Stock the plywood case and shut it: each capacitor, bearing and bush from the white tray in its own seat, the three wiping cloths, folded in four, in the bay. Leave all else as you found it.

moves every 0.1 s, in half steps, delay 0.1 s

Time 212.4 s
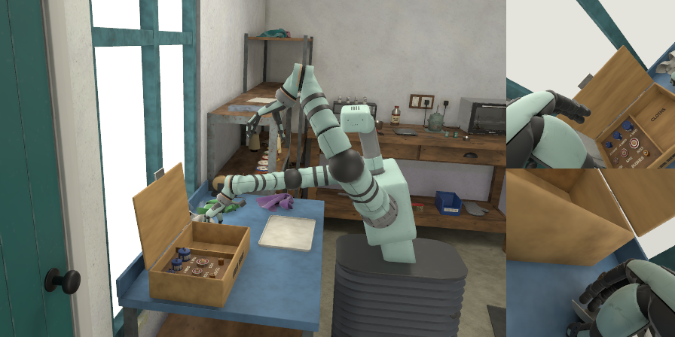C516 R467683651500600500412500452021t513520605i518554606m504554606e548644704 L514570578500600500599500483081t513510603i518411604m503410605e567578531

Rt500505500i500493500m500494500
Rt499505500i500493500m500494500
Rt499505500i500493500m500494500
Rt500505500i500493499m500494500
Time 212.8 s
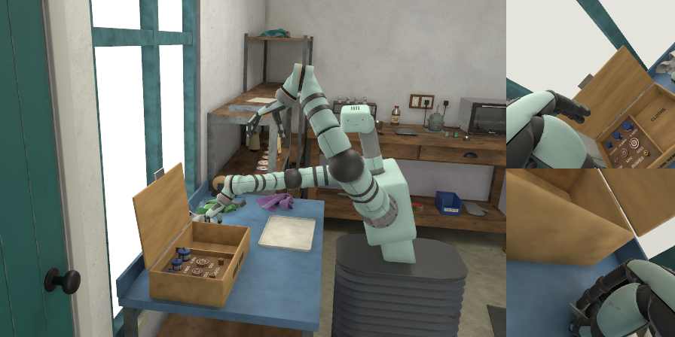C516 R467683651500600500412500452008t513526605i518546606m504547606e548644704 L514570578500600500599500483081t513510603i518411604m503410605e567578531

Rt500505500i500493498m500494499
Rt500506500i500494498m500494499
Rt500506500m500494500
Rt500507500
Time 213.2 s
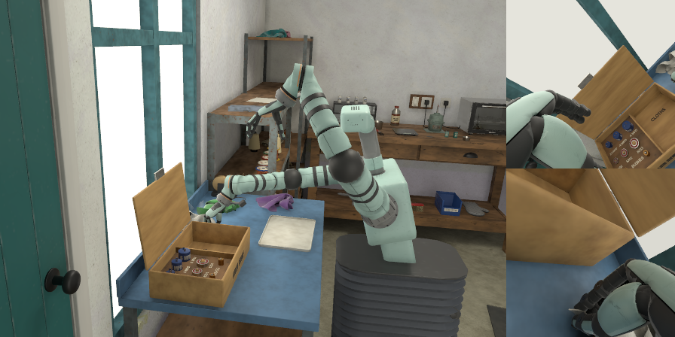C516 R467683651500600500412500452000t513530605i519540605m504541606e548644704 L514570578500600500599500483081t513510603i518411604m503410605e567578531

Rt500508499
Rt501509497i499497499m500497498
Rt502517494i498491496m500493496
Rt503524490i497486494m501491495
Rt503525490i497485493m501491495
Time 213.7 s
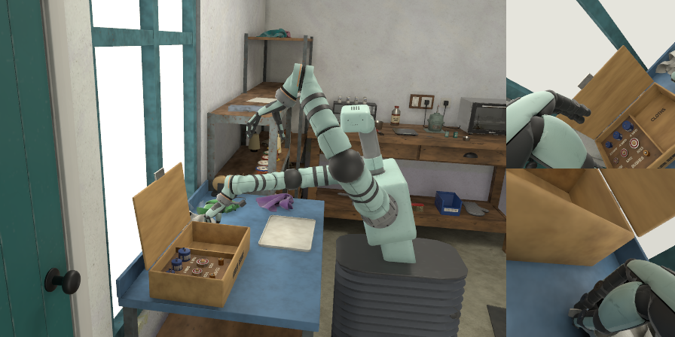C516 R467683651500600500412500452000t512533605i518540605m502539606e548644704 L514570578500600500599500483081t513510603i518411604m503410605e567578531

hold
hold
hold
hold
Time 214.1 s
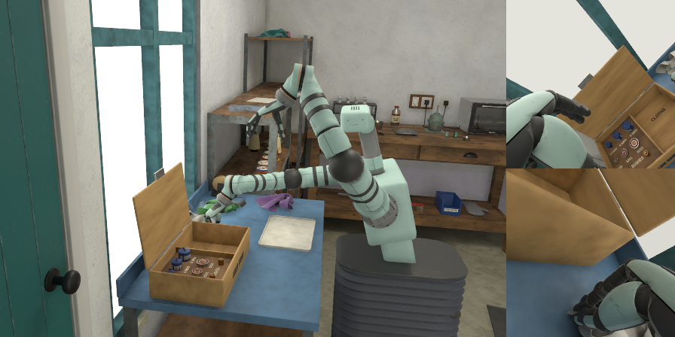C516 R467683651500600500412500452000t513533605i518539604m506538606e548644704 L514570578500600500599500483081t513510603i518411604m503410605e567578531

R504482507493502497500 L504504507500504502500m500501500
R503464514489506494500 L500512512500510502500m500501500
R502446518484508493500 L499518516502514502500t500495501i500503501m500502500
R502436520482510491500 L498524521503516504500t500498501i500502501m500502500
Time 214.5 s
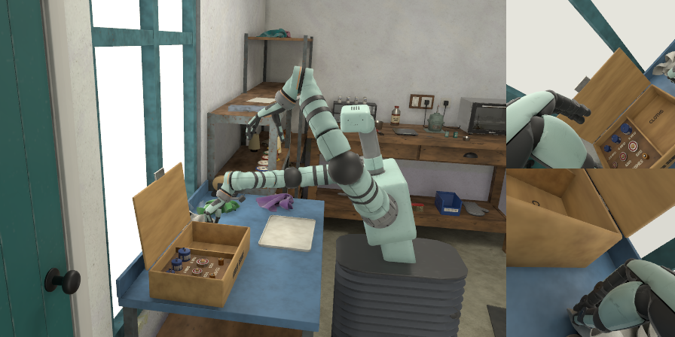C516 R467677653503600493411500455000t513533605i518539604m506538606e548641706 L514573580499600501597501477081t513509604i518411604m503411605e567580529

R502432522480512492500 L496526521503518505500t500493502i500505502m500504500
R502430522480512492500 L496526521505520503500t500499500i500502500m500502500
R505430524478510494500 L498526523505520503500i500501500
R509430523479510496500 L496526521503518504500t500501500i500500499m500502500
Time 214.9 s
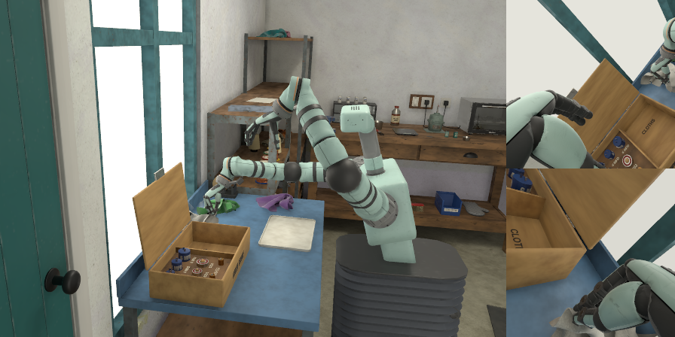C516 R467662657508597477407499463000t513533605i518539604m506538606e548636711 L512579584496600504593505464078t513505605i518416605m504414605e565585527

R511432522479510498500t502524489 L496526521503518504500
R512432520478510502500 L498526523503518504500t500498500i500502500m500503500
R514432520478510502500 L498528523505518503500t500495501i500503501m500501500
R516432521478510502500e511484533 L496526521505518503500t500498500i500502500m500502500
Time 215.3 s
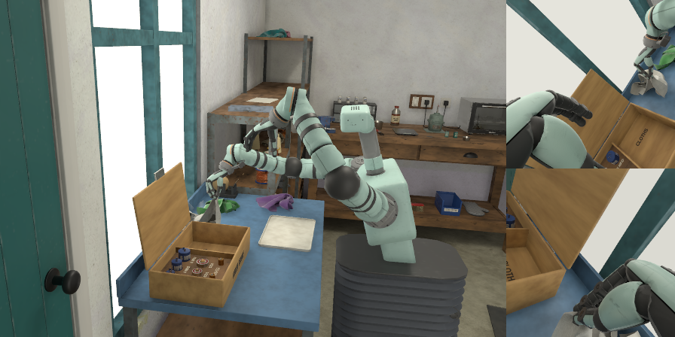C516 R469647660505592461404493471000t513533605i518539604m506538606e550633718 L511586589494600507587508451075t513504605i518417605m504417605e564589524

R516432521478510504500 L496526519503518504500t500497500i500504500
R514432522478510504500 L496526521503520505500t500492501i500507501m500504500
R514434520478510502500 L496526521505518505500t499500500i500501500m500501500
R514432520478510502500 L496528521505518503500t500494500i500505500m500504500
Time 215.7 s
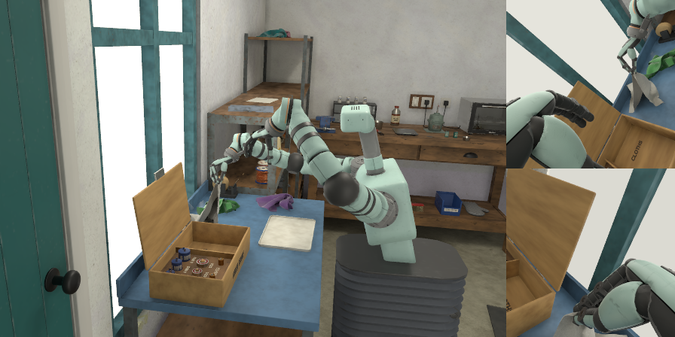C516 R472633664500585447403487481000t513533605i518539604m506538606e553630725 L509593593492599510579513440066t513499605i518422606m504419605e564593522

R516432517480510504500 L496528521503518504500t500502499i500498499m500501500
R518434517480508504500 L496526521503518504500t500498500i500502500m500502500
R519432515480508504500 L496526519503518504500t500489500i500507500m500506500
R520432508484508503500 L498526521503520504500t500500499i500501500m500502500
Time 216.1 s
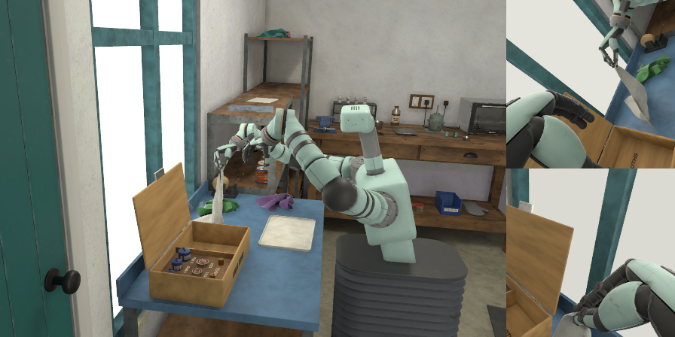C516 R474618667493576435402482490000t513533605i518539604m506538606e556627730 L507599598491599514569516430061t513497605i518425605m504422605e562596522

R521432504486506503500 L498526521503520504500t500499500i500502500m500501500
R523434502487504505500 L496528519505518503500t500504499i500497500m499500500
R523432502489504504500 L494528520505518503500t500502500m500501500
R522432500489506504500 L496526521503518504500i500499500m500501500
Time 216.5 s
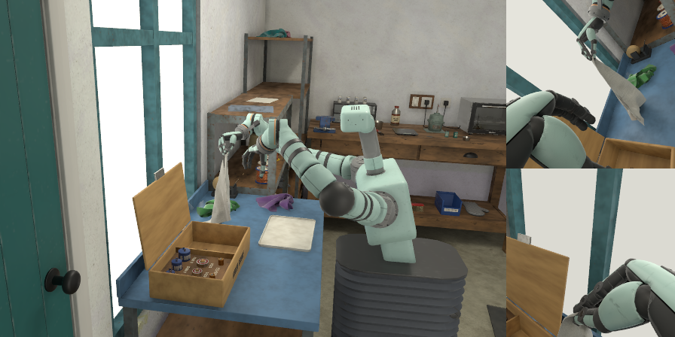C516 R478604668489569428402479495000t513533605i518539604m506538606e557622733 L506606602491598518558520421059t513496605i518425606m503424605e561599521

R522432500487506505500 L496526521503518505500t500496500i500504500m500502500
R525432501487504505500 L496528521503518505500t500498500i500501500m500502500
R525432501489504504500 L496528521503518504500t500496500i500502500m500502500
R522434500488506502500 L496526519503518504500t500489500i500507500m500505500
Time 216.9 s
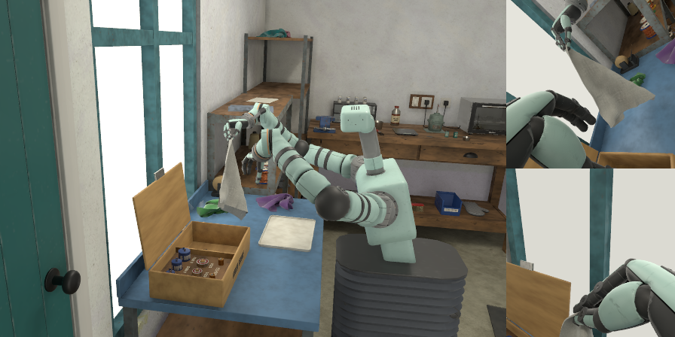C516 R483589668484562423403476501000t513533605i518539604m506538606e559617734 L504613607490597521546523414056t513494605i518427606m503426605e558602522

R520440500488506502500 L495522517503516504500t500499500i500501500m500501500
R518448500491504504500 L497520515503514504500t500494500i500505500m500503500
R516458499493502504500 L500516512502510502500t500505500i500497500m500499500
R512470500 L502510508502508502500
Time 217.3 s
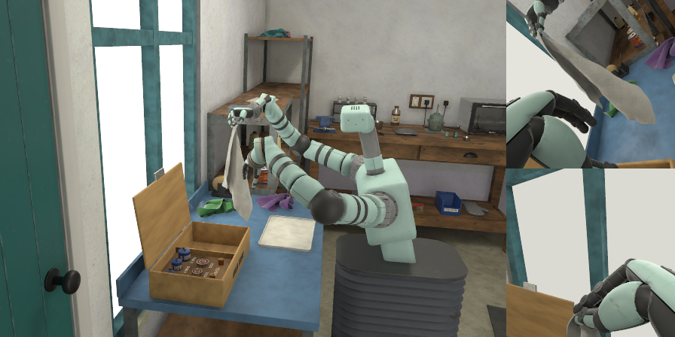C516 R486578667480556419404474506000t513533605i518539604m506538606e560612734 L503618610491597524536525410047t513489605i518431606m503429605e555605523

R508484500498502500500 L501502506m500499500
R504494501
hold
hold
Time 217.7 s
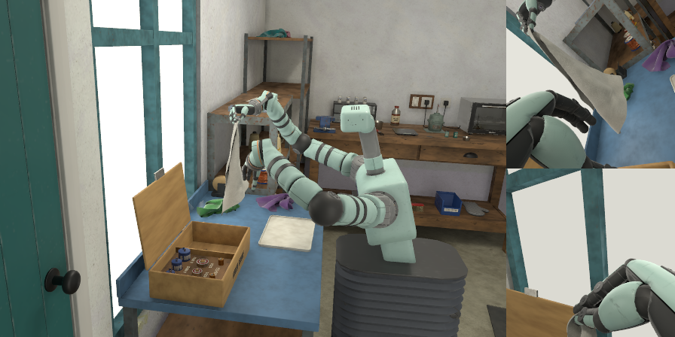C516 R487576667479555419404474507000t513533605i518539604m506538606e560611734 L503619611491596524534526410053t513493605i518428606m503428605e555606523

hold
hold
hold
R502498500 L504494501
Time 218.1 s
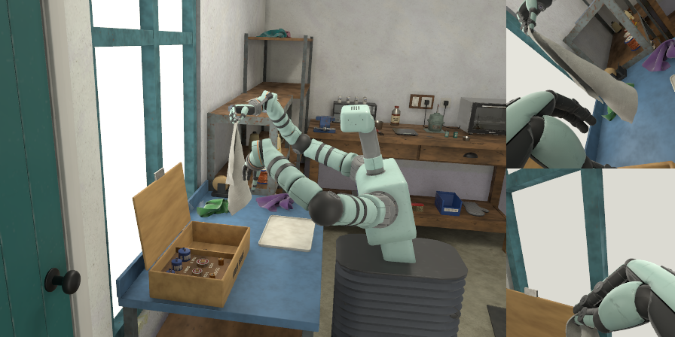C516 R487576667479555419404474507000t513533605i518539604m506538606e560611734 L503619611491596524534526410053t513493605i518428606m503428605e555606523

L506494501
hold
hold
hold
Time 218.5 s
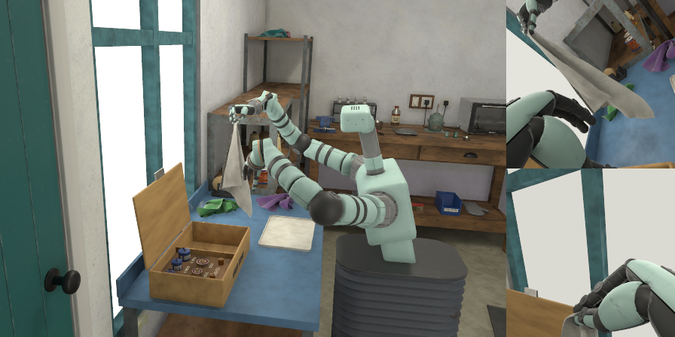C516 R486577667479555419404474507000t513533605i518539604m506538606e560611734 L503618611491596524534526410053t513493605i518428606m503428605e555605523

hold
hold
hold
hold
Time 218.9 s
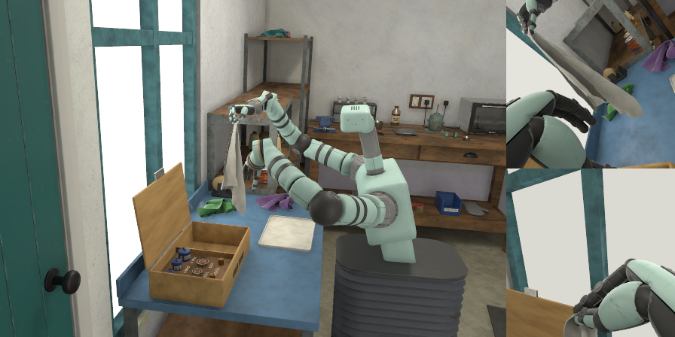C516 R486577667479555419404474507000t513533605i518539604m506538606e560611734 L503618611491597524534526410053t513493605i518428606m503428605e555605523

hold
hold
hold
hold
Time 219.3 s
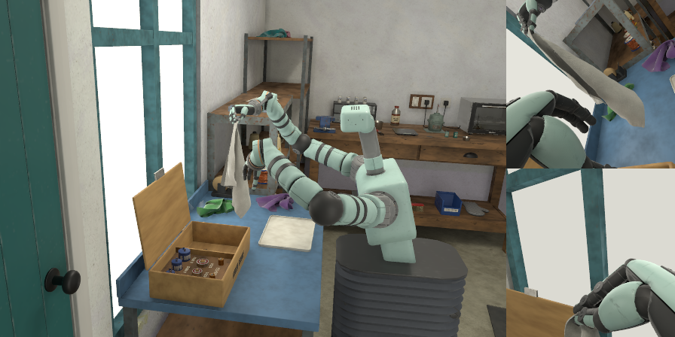C516 R486577667479555419404474507000t513533605i518539604m506538606e560611734 L503618611491597524534526410053t513493605i518428606m503428605e555605523

hold
hold
hold
hold
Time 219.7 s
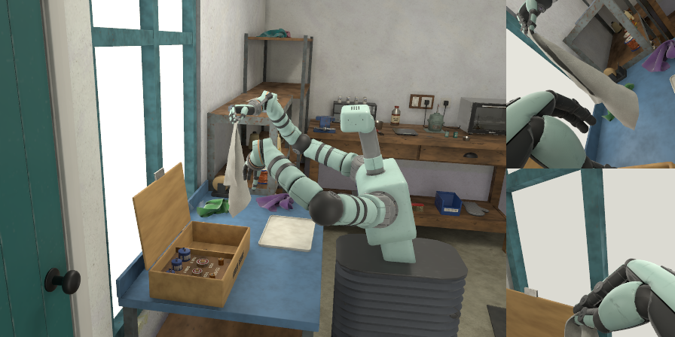C516 R486577667479555419404474507000t513533605i518539604m506538606e560611734 L503618611491597524534526410053t513493605i518428606m503428605e555605523

hold
hold
hold
hold
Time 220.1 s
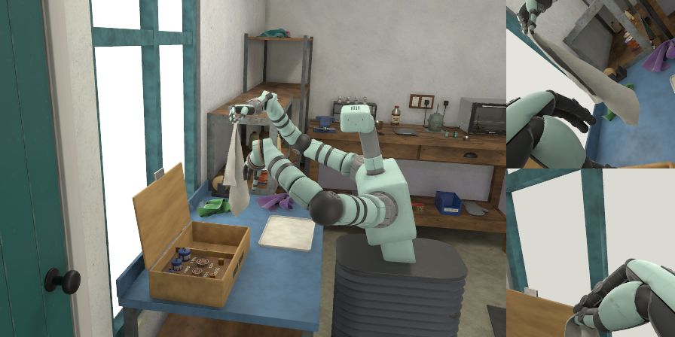C516 R486577667479555419404474507000t513533605i518539604m506538606e560611734 L503618611491597524534526410053t513493605i518428606m503428605e555605523

hold
hold
hold
hold
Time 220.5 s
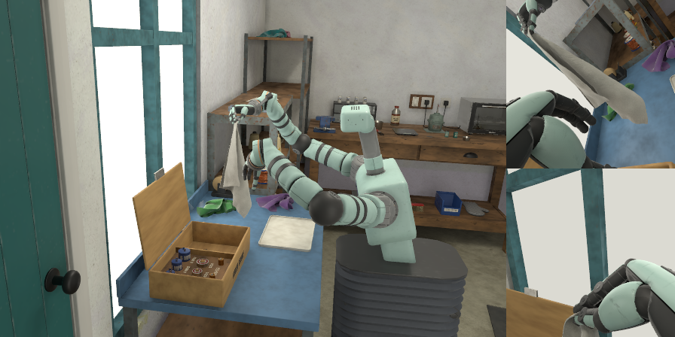C516 R486577667479555419404474507000t513533605i518539604m506538606e560611734 L503618611491597524534526410053t513493605i518428606m503428605e555605523

hold
hold
hold
hold
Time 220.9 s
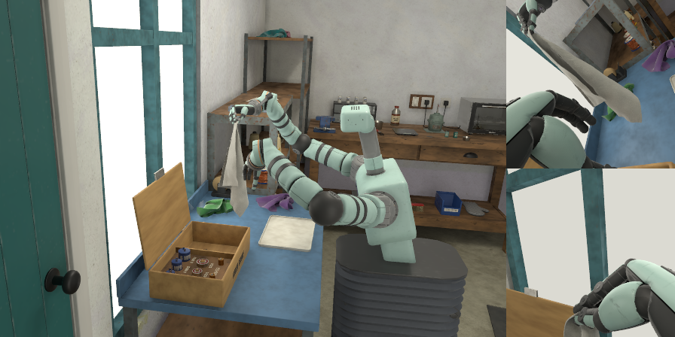C516 R486577667479555419404474507000t513533605i518539604m506538606e560611734 L503618611491597524534526410053t513493605i518428606m503428605e555605523

hold
hold
hold
hold
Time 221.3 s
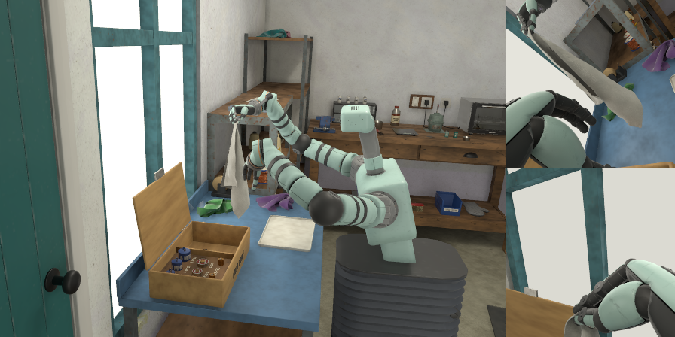C516 R486577667479555419404474507000t513533605i518539604m506538606e560611734 L503618611491597524534526410053t513493605i518428606m503428605e555605523

hold
hold
hold
hold
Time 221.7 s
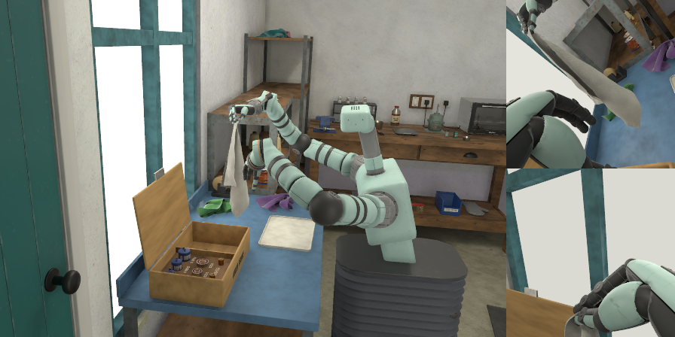C516 R486577667479555419404474507000t513533605i518539604m506538606e560611734 L503618611491597524534526410053t513493605i518428606m503428605e555605523

hold
hold
hold
hold
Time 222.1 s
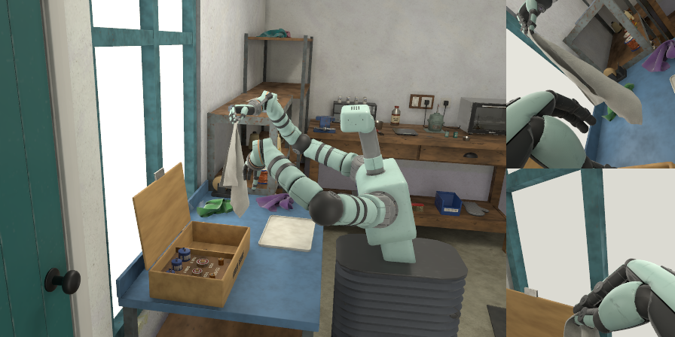C516 R486577667479555419404474507000t513533605i518539604m506538606e560611734 L503618611491597524534526410053t513493605i518428606m503428605e555605523

hold
hold
hold
hold
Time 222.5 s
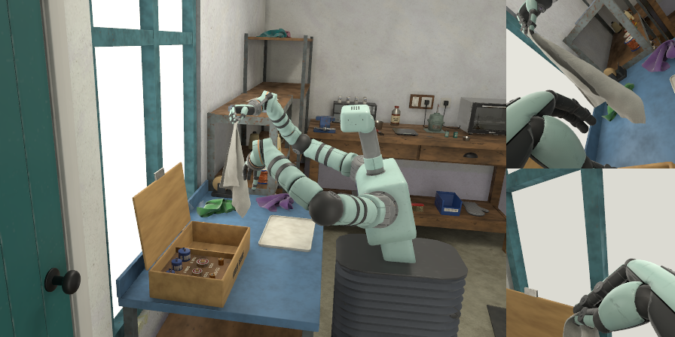C516 R486577667479555419404474507000t513533605i518539604m506538606e560611734 L503618611491597524534526410053t513493605i518428606m503428605e555605523

hold
hold
hold
hold
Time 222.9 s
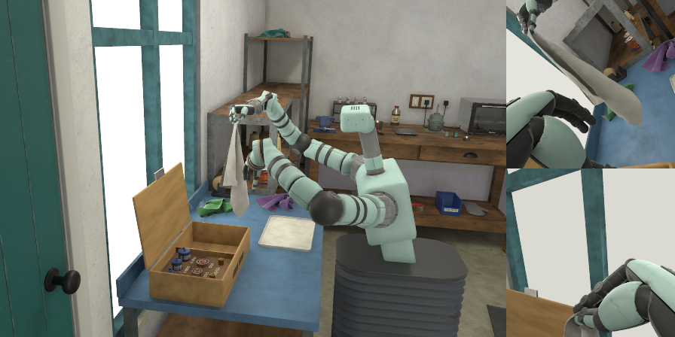C516 R486577667479555419404474507000t513533605i518539604m506538606e560611734 L503618611491597524534526410053t513493605i518428606m503428605e555605523

hold
hold
hold
hold
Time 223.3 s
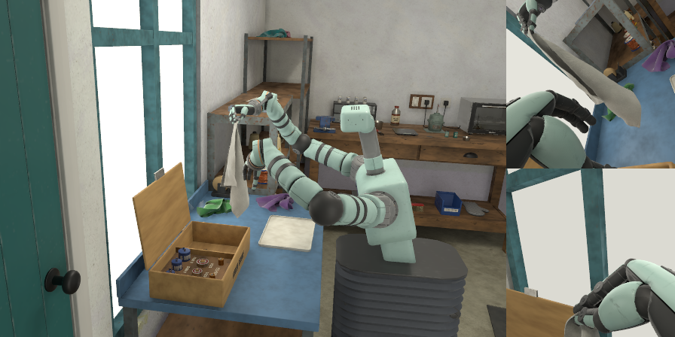C516 R486577667479555419404474507000t513533605i518539604m506538606e560611734 L503618611491597524534526410053t513493605i518428606m503428605e555605523

hold
hold
hold
hold
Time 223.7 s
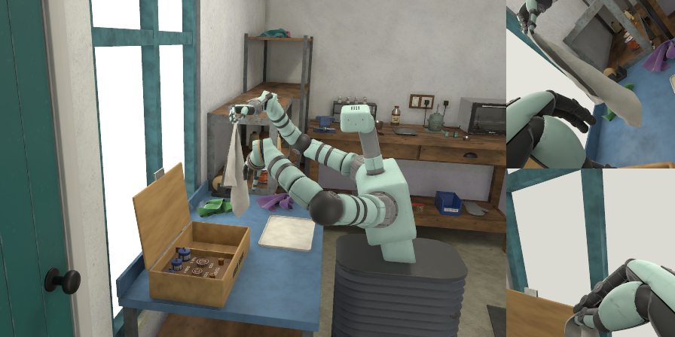C516 R486577667479555419404474507000t513533605i518539604m506538606e560611734 L503618611491597524534526410053t513493605i518428606m503428605e555605523

hold
hold
hold
hold
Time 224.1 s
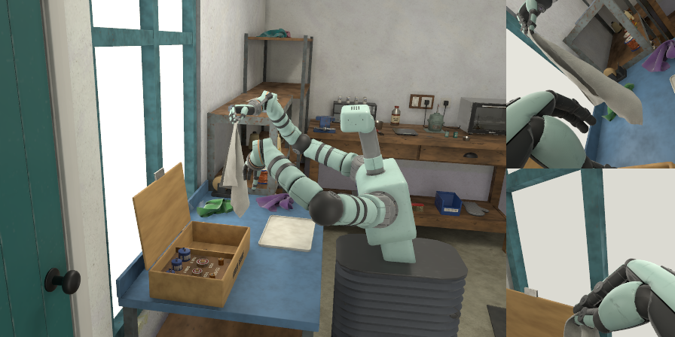C516 R486577667479555419404474507000t513533605i518539604m506538606e560611734 L503618611491597524534526410053t513493605i518428606m503428605e555605523

hold
hold
hold
hold
R504496501500502500500 L499496504501496496500e495494507
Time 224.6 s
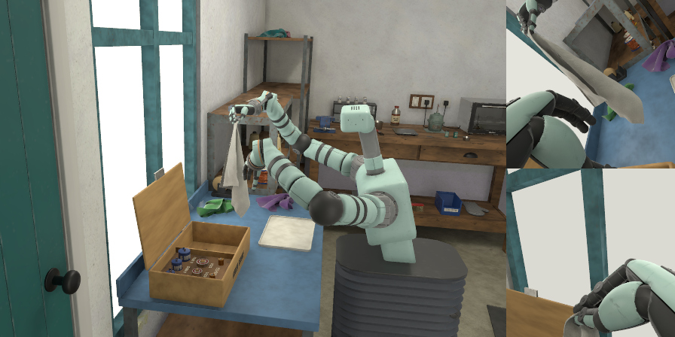C516 R486577667479555419404474507000t513533605i518539604m506538606e560611734 L503618611491597524534526410053t513493605i518428606m503428605e555605523

R504496501500504500500 L496498509504490491500
R504498501500508500500 L493498514508484488500t500496500i500502500m500502500
R504498499500510502500 L491498516509480486500t500499500i500501500m500501500
R504496499498510502500 L489498518511480486500t500496500i500502500m500502500
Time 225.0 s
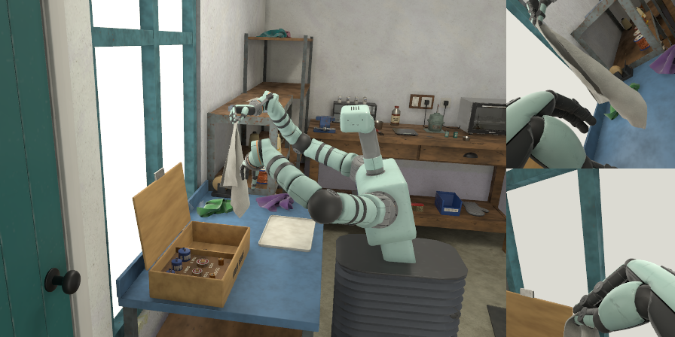C516 R486577667475555421404474512000t513533605i518539604m506538606e561611734 L501618614496596529546527415051t513492605i518429606m503429605e554604524

R504496501498510500500 L489500516511478486500t500501500i500500499m501500500
R504496501500510498500 L489500516511478486500m500499500
R506496499500510500500 L491500518511480484500m500499500
R506496499500510500500 L491500518511480484500i500500501
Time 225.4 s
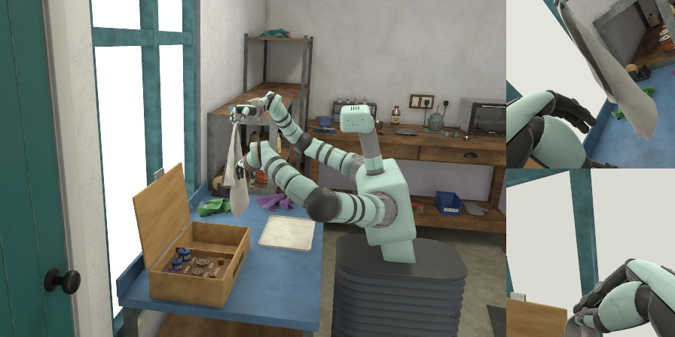C516 R487576667469555422405474520000t513533605i518539604m506539606e561610735 L499619617503593537562527426051t513492605i518429605m504428605e552604526

R504498501500510500500 L489498516511478486500t500501500
R504498501500510500500 L489500516509478486500t500500499m500501500
R504496499500510500500 L491500518509480486500i500501500
R504496499500510500500 L491500518511480486500t500496500i500502500m500502500
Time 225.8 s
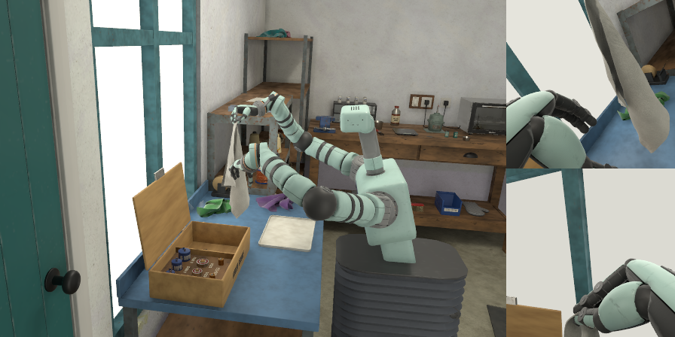C516 R487576667463555425407474527000t513533605i518539604m506539606e562608735 L496620621507589545576524440051t513492604i518429606m504429605e551604528

R504496499500510500500 L491500516511478486500t500499500i500500499m500501500
R504496499500512500500 L491500516511478484500t500500501
R504496499500512500500 L491500516511480484500t500501500
R504498501500510500500 L489500516509480486500
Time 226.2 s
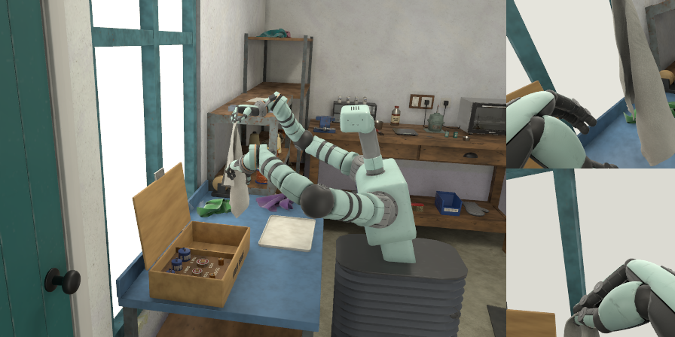C516 R487576667457555428410474535000t513533605i518539604m506539606e562607735 L493620625510584554587519455049t513491605i518430605m504430605e549603530

R504498501500510500500 L489500518509478486500i500501501
R504496501500510502500 L491500518511478486500
R504496499500510502500 L493500518511480486500i500501500
R504496499500510500500 L493500518512480487500
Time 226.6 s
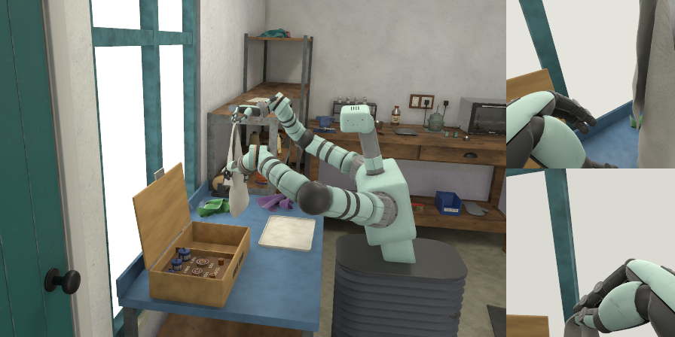C516 R487576667451555432413474541000t513534605i518539604m506539606e563606735 L491621629510578562595511470049t513491604i518430606m504430605e547601533

R504496499500510500500 L495502517515478491500i500499500e496490511
R504498499500510500500 L497504517515476493500t500499500i500501500m500501500
R506498499500510500500 L497504517515476495500i500501500
R504496499500510500500 L497504517516478497500t500495500i500504500m500502500
